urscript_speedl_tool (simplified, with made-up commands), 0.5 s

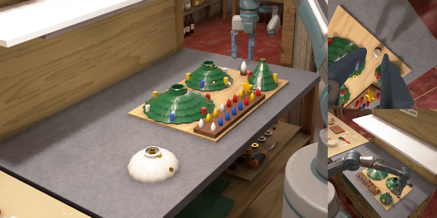R 279 605 1617, 1 100 0, 98 -1 -21, 40. Camera 690, -3 45 89, 100 6 0

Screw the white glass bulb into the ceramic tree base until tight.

speedl(in_tool([0.002, 0.001, 0.007, 0.01, -0.01, 0.01]), a=5)
rq_move(140)
